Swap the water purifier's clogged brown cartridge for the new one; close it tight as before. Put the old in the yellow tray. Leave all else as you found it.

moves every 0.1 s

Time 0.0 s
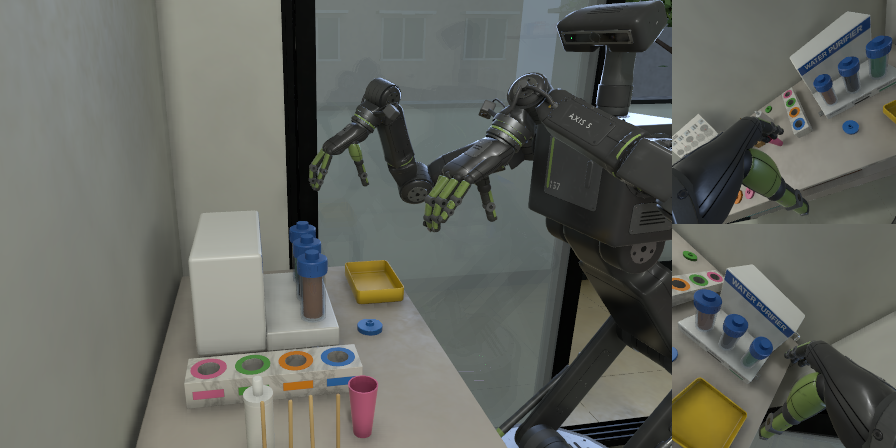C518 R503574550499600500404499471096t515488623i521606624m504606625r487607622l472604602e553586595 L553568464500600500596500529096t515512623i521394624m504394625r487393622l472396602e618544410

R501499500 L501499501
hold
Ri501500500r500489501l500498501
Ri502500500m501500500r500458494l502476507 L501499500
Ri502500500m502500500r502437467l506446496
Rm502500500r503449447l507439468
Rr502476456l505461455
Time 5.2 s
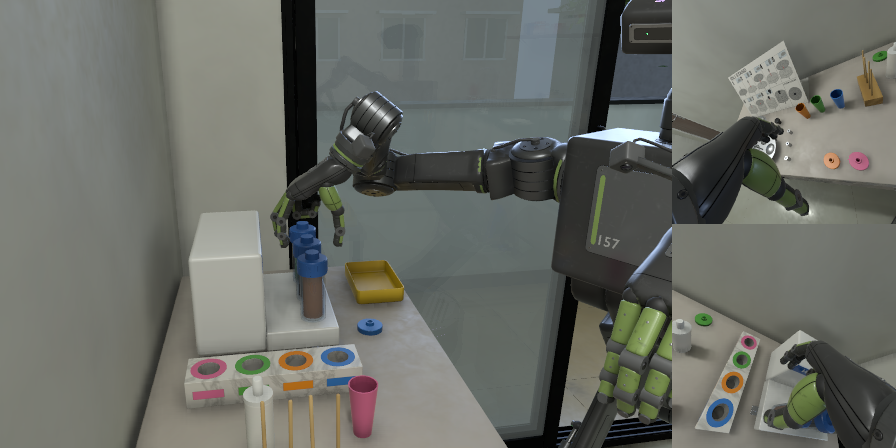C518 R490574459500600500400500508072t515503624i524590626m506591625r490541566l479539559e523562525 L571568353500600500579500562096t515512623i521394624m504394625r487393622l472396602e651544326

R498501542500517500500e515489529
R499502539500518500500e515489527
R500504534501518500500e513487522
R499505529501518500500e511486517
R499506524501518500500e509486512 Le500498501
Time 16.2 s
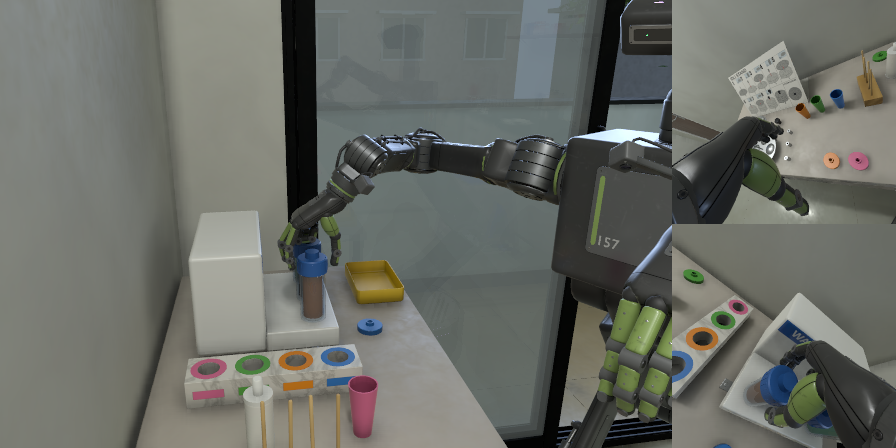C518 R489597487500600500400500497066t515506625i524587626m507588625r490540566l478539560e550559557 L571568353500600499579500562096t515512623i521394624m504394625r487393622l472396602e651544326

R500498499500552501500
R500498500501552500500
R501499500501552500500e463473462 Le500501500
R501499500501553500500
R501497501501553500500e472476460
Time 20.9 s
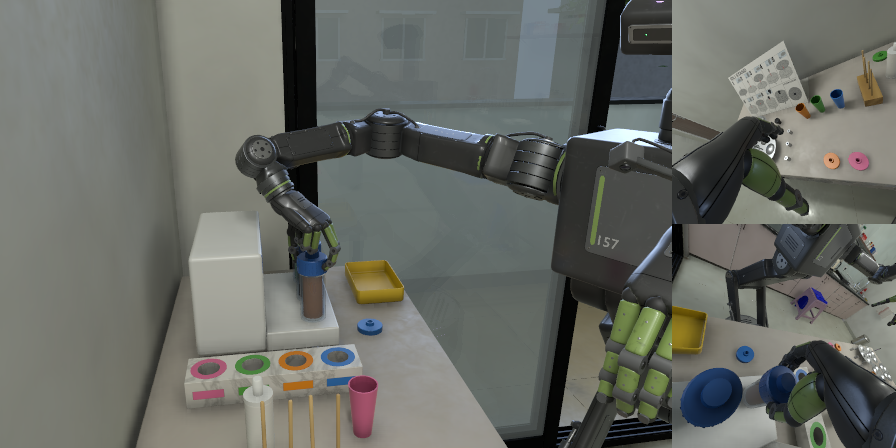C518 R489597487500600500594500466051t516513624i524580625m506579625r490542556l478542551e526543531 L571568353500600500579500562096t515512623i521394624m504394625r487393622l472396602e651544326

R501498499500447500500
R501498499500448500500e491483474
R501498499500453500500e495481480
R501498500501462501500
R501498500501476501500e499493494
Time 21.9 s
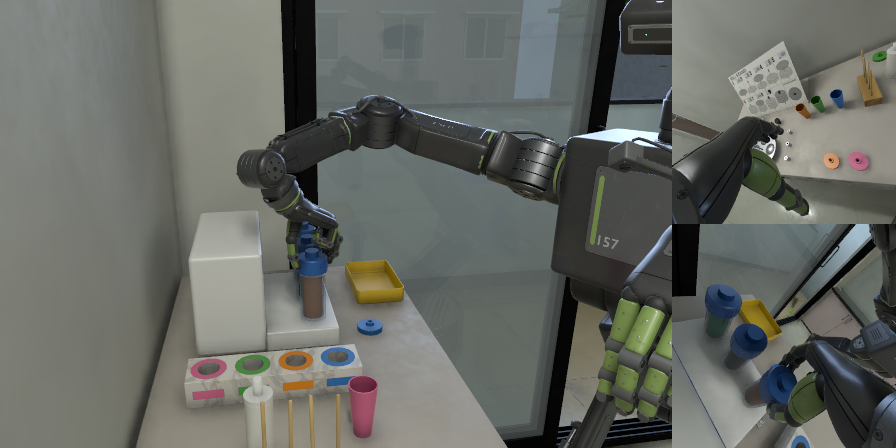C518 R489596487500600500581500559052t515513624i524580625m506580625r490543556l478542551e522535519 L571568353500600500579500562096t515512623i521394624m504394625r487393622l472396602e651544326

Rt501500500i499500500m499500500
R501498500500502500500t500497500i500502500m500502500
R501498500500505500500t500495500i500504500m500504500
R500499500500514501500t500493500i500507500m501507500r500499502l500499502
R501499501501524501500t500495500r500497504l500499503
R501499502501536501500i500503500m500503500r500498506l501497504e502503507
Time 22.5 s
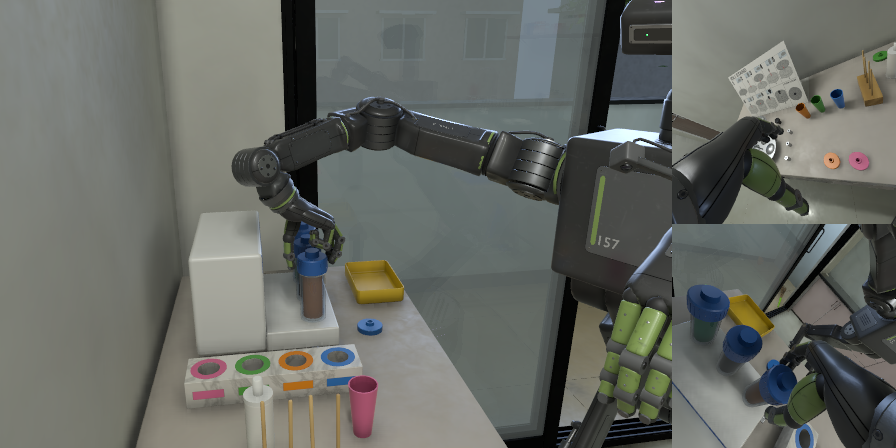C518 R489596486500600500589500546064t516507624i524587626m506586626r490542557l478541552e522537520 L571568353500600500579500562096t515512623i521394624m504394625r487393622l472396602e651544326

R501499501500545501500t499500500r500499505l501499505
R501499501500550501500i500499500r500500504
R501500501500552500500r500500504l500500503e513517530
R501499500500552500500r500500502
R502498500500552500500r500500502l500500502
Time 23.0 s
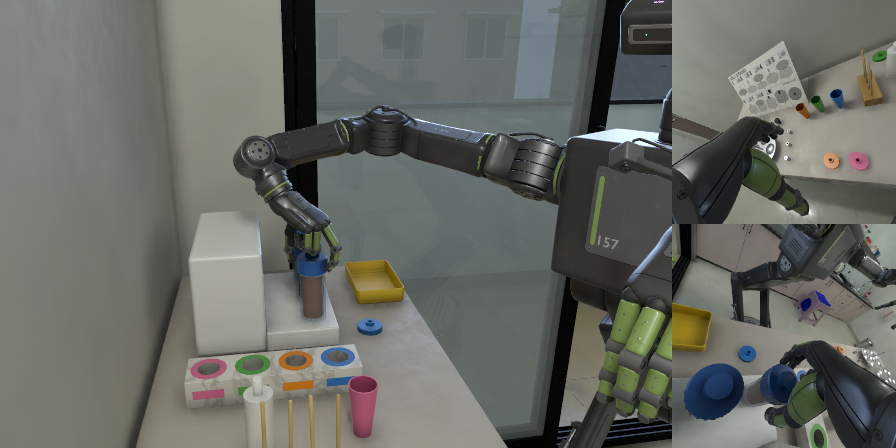C518 R488597487500600500588500452067t515506624i524588626m506588626r490540565l479539558e527543533 L571568353500600500579500562096t515512623i521394624m504394625r487393622l472396602e651544326

R502498500500552501500
R502499500501551501500
R502499500501551500500
R502499499500552500500
R502499500500552501500
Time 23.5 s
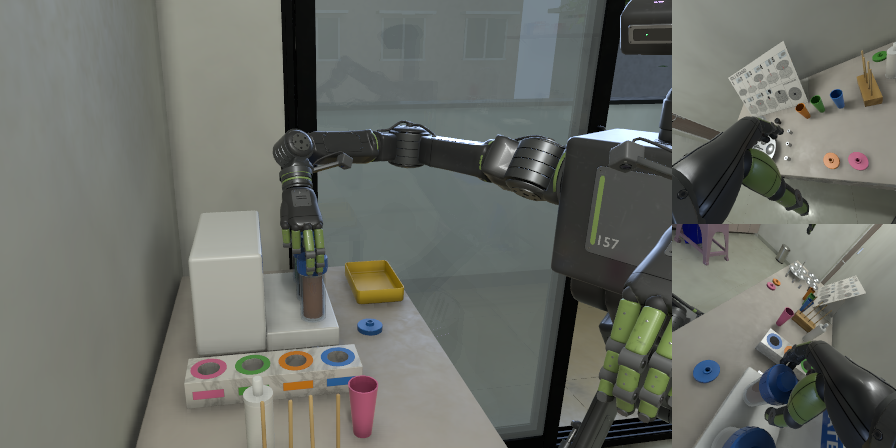C518 R489597487501600501510501400067t515506624i524587626m506588626r490540566l478539559e543555552 L571568353500600500579500562096t515512623i521394624m504394625r487393622l472396602e651544326

R502498500500552501500e529525519
R501499499500551501500
R501499499500549500500
R501499500500548500500
R501499500500548501500e501499500
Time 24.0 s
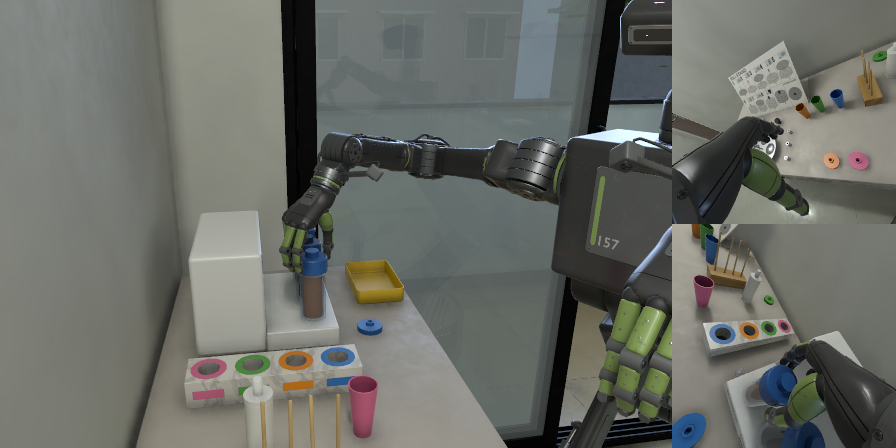C518 R489597487500600500426500433067t515506624i524587626m506588626r490540566l478539559e555563559 L571568353500600500579500562096t515512623i521394624m504394625r487393622l472396602e651544326

R501499500500548501500
R500498499500549500500
R500498499500550500500
R500499500501552500500
R501499500501552500500
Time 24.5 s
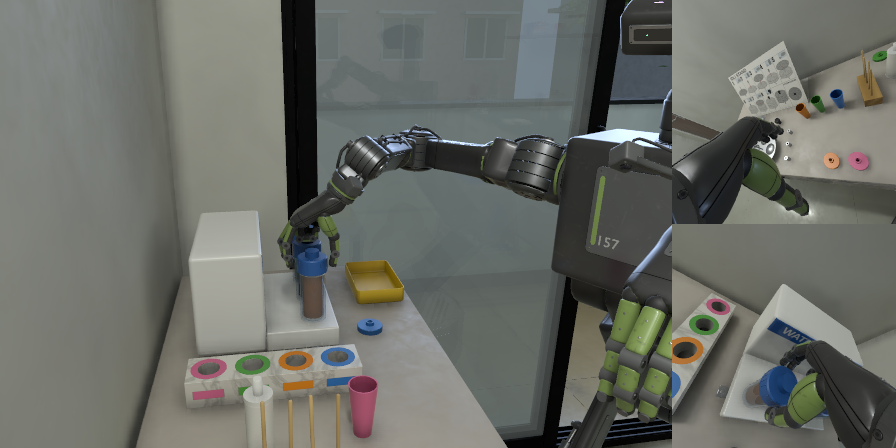C518 R489597487500600499400500508067t515506624i524587626m506588626r490540566l478539559e544555553 L571568353500600499579500562096t515512623i521394624m504394625r487393622l472396602e651544326

R501498500501553500500e463474464
R501499499501553500500
R501498500502553500500e469474459
R502499500501552500500
R501497500501552500500e481477464
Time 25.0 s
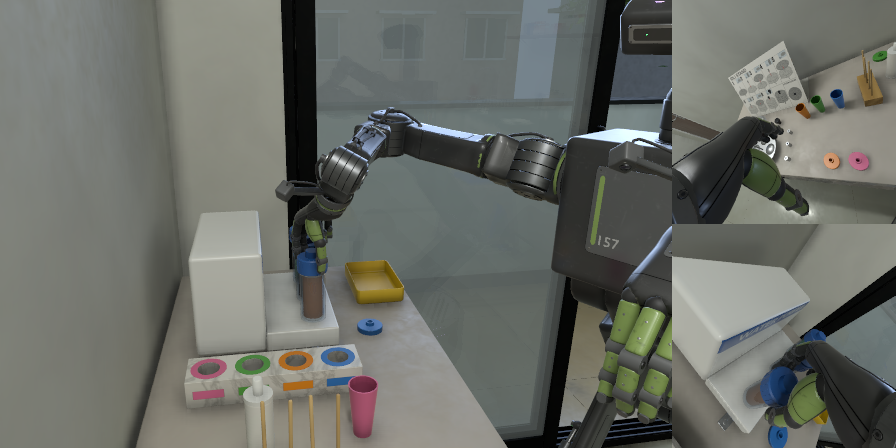C518 R488597487500600500452500587067t515506624i524587626m506588626r490540566l478539559e528543533 L571568353500600500579500562096t515512623i521394624m504394625r487393622l472396602e651544326

R502499500501550499500e486475467
R501497500501542501500e491481475
R501498500500531501500
R501499501500516500500e497496492
R501499501500505500500
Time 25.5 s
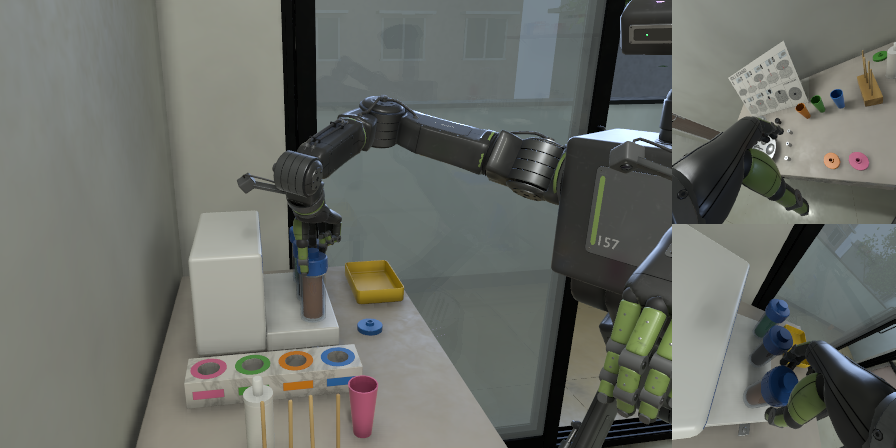C518 R489597487500600500525500597067t515506624i524587626m506588626r490540566l479539559e523536522 L571568353500600500579500562096t515512623i521394624m504394625r487393622l472396602e651544326

hold
hold
Rt500505500i500495500m500495500
hold
R501499500500499500500t500505500m500495500
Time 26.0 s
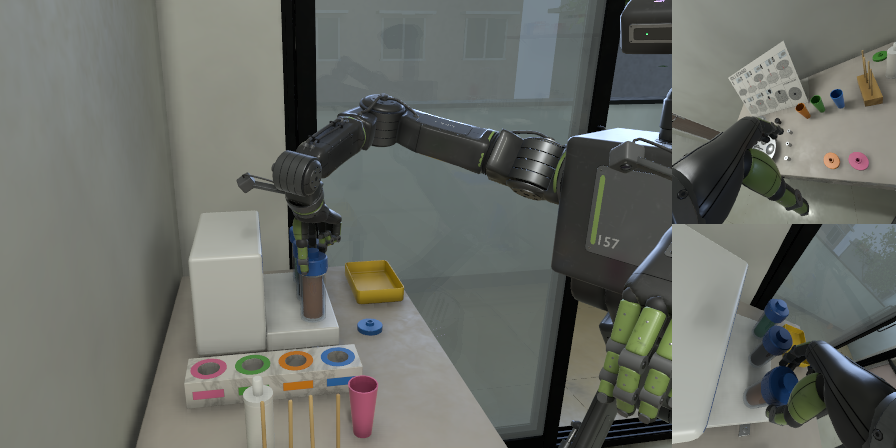C518 R488597487500600500526500597058t515510624i524583626m506584626r490540566l478539559e523535522 L571568353500600500579500562096t515512623i521394624m504394625r487393622l472396602e651544326

Rt500504500i500495500m500495500
R502499500500497500500t500504500i500495500m500495500
R502499500500493500500t500499500i500495500m500499500
R501498500500485500500t500504500i500499500m500498499
R501498500499474500500t500513499i499495500m500494499r500500498l500500498
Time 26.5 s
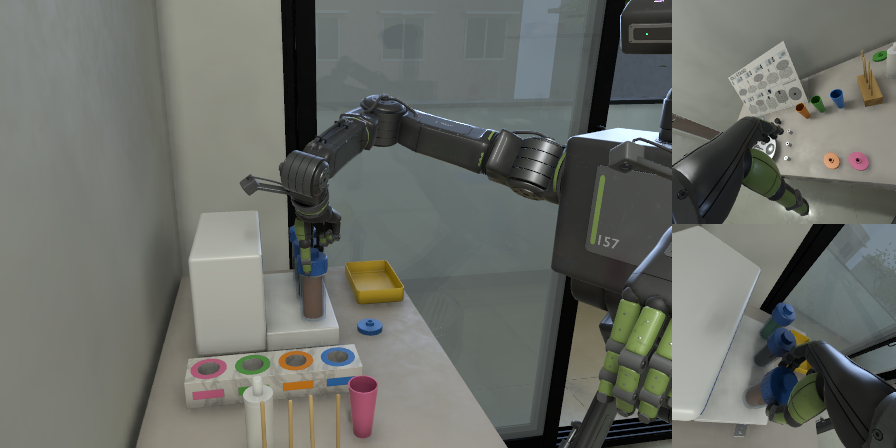C518 R489597487500600500514500599055t516511624i524580626m506581626r490540566l479539559e524535524 L571568353500600500579500562096t515512623i521394624m504394625r487393622l472396602e651544326

R501499500499462500500t500522497i499492499m500490498r500500497
R501499500500453500500t500522497i499490499m500489498l501500497e514505527
R502499500500449500500t500523496i499489498m500488497r500500497
R502499500500448500500t501523496r500500497l501501498
R501499501500448499500r500500497l501501498e525538540
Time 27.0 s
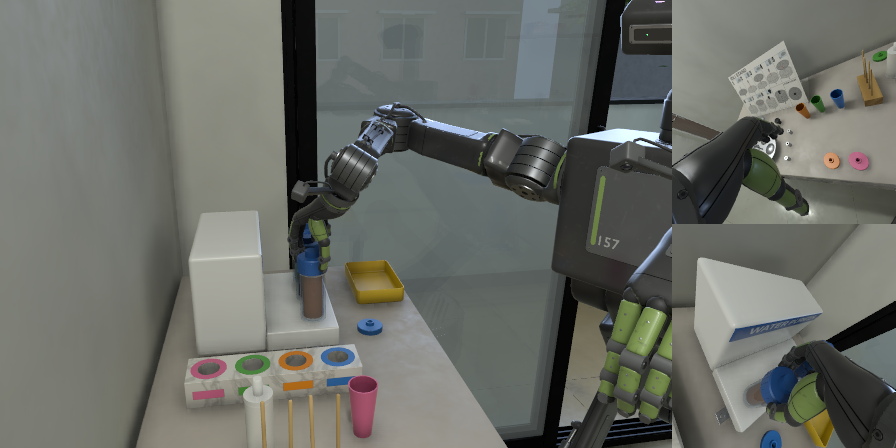C518 R489597486500600500427500568051t516513624i524579625m505580625r490540561l479540556e532542539 L571568353500600500579500562096t515512623i521394624m504394625r487393622l472396602e651544326

R501499501500448499500t500523496r500500497l500500498
R501499502500448500500l500500498
R501499501499448500500m501490498r500501497l500500498
R501499501499448500500e534533522
R501499501499449500500t498523496l500501498
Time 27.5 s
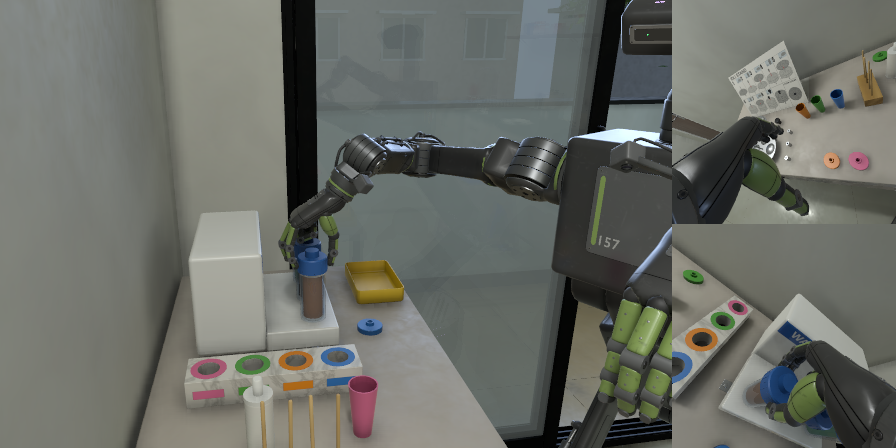C518 R489596486500600500402500478051t517513624i524578625m506580625r490541558l479540553e550561556 L571568353500600500579500562096t515512623i521394624m504394625r487393622l472396602e651544326

R501499501499451499500r499501498e520507512
R500499502499452499500
R500499501499452499500
R500499501499452499500
R500499501499451499500
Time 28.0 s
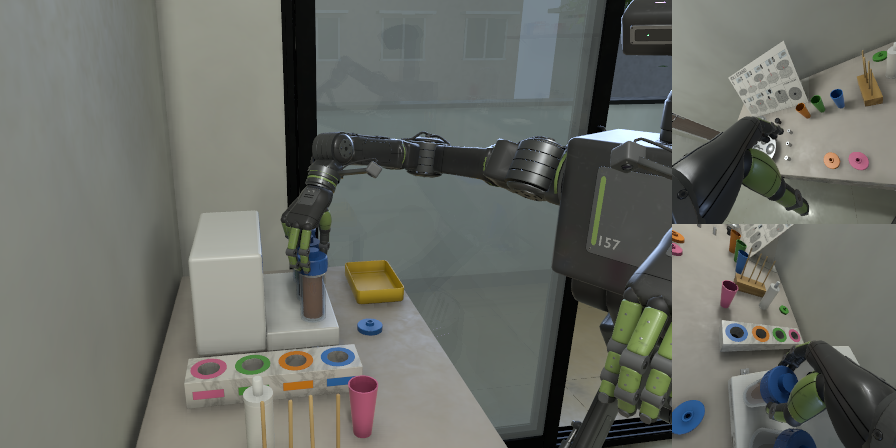C518 R489596487500600501457500410051t517513624i524579625m506580625r490542556l478541551e553561559 L571568353500600500579500562096t515512623i521394624m504394625r487393622l472396602e651544326

R499499501499449499500
R499499501499448499500
R499499501500448499500t496523496m500489498r500501499l500501499
R499499500500447499500e464474466
R499499500500447499500
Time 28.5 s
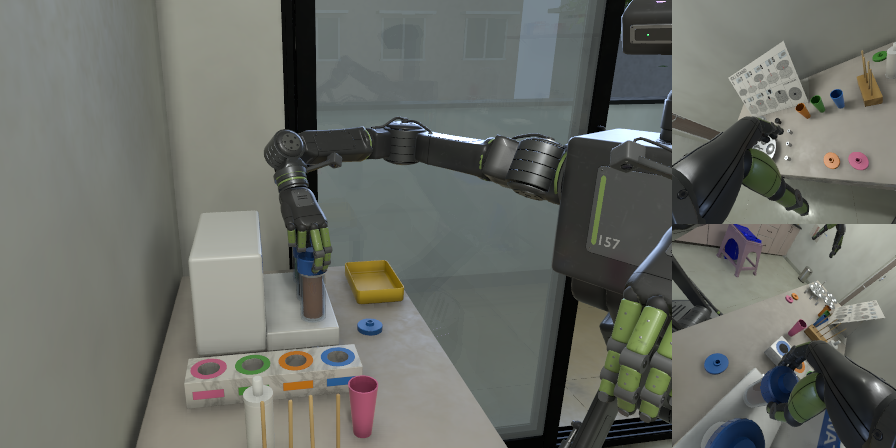C518 R489596487499600500550500414051t515514624i524580625m506581625r490543555l478542551e538551547 L571568353500600499579500562096t515512623i521394624m504394625r487393622l472396602e651544326

R499498500500447499500e468476460
R499498499500448499500
R499498498500448499500
R500498498500447499500e480488463
R500498498501447500500t499521496m500487497
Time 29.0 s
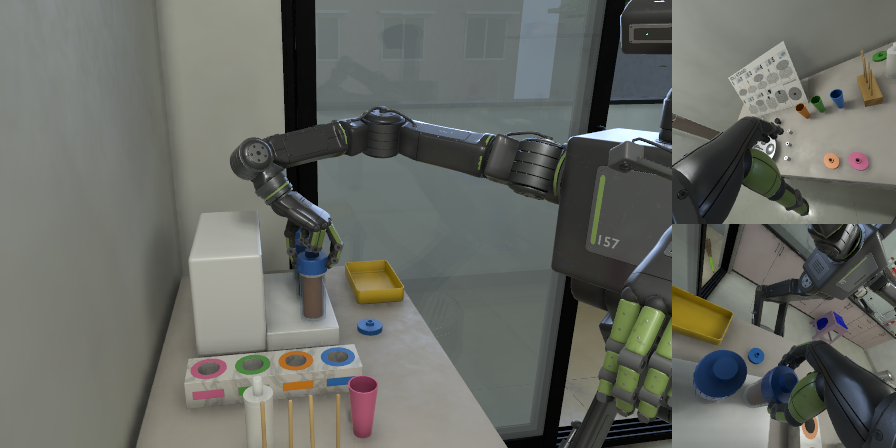C518 R489596487500600499600500494051t514514624i524580625m506582625r490543555l478542550e524542528 L571568353500600499579500562096t515512623i521394624m504394625r487393622l472396602e651544326

R500498498501447500500e491482473
R501498498501453499500e495479478
R501498498501462499500
R501498498500475500500e499492493
R501498499500489500500t501521497
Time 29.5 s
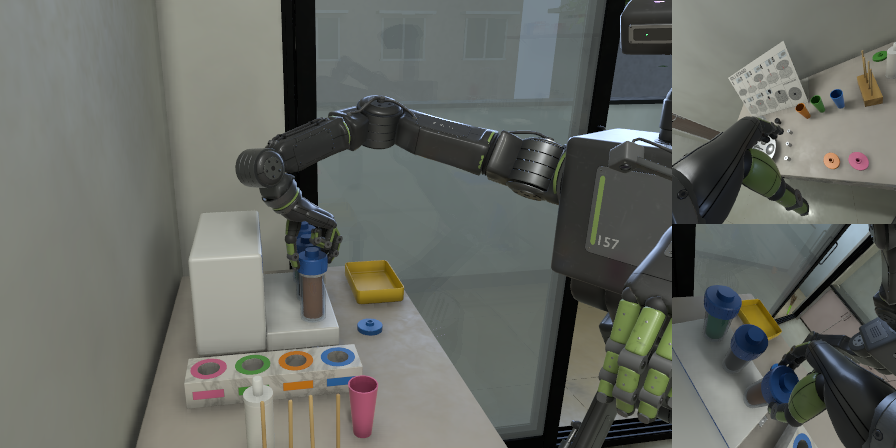C518 R488596487500600499581500558051t514514624i524580625m506581625r490543555l478542550e522536519 L571568353500600500579500562096t515512623i521394624m504394625r487393622l472396602e651544326

hold
hold
R502498498t501516497i499491499m500490498
Rt500505500i500497500m500497500
R502498498500503500500t500499500i500501500m500501500
R503498498500507500500t500497500i500503500m500503500
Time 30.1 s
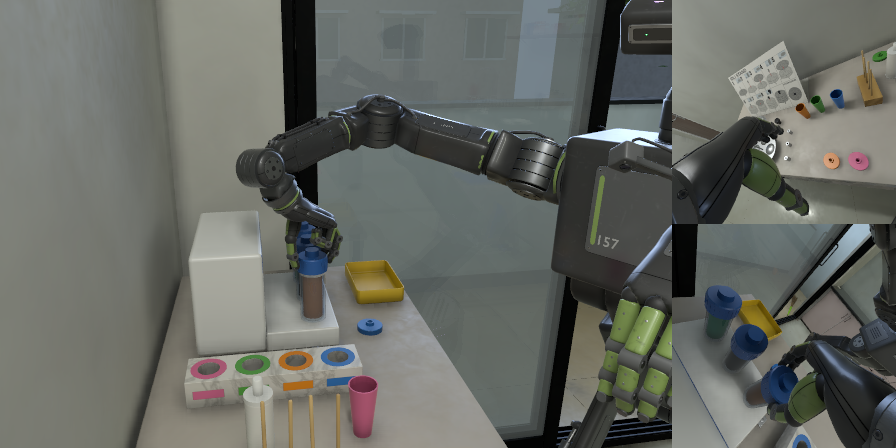C518 R489596487500600500582500558054t514513624i525581625m506582626r490543555l478542550e522535519 L571568353500600500579500562096t515512623i521394624m504394625r487393622l472396602e651544326

R503498498500518500500t500495500i499505500m500505500
R503498499500530500500t500493500i499507500m500507500r500499504l500498503
R502499500500540500500i499505500m500503500
R502499500501548500500t500498500i500502500r500498507l501498506
R502499500501552501500r500499504l501499503
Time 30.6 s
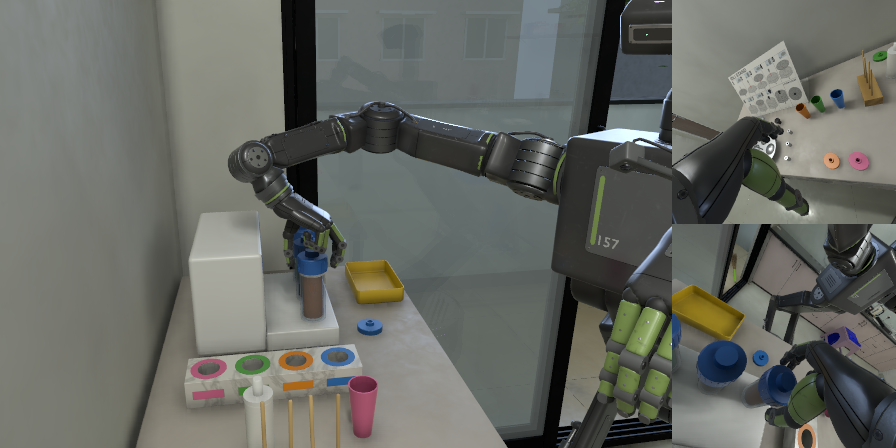C518 R489596486500600500600500501067t514506624i524588625m506588625r490541560l478540554e523539524 L571568353500600500579500562096t515512623i521394624m504394625r487393622l472396602e651544326

R502499501500552501500
R502498501500551501500r500500502l500500502
R502498500500552500500r500500502l500500503
R501498499500552500500r500500502l500500502
R501498500500552501500r500500502l500500502
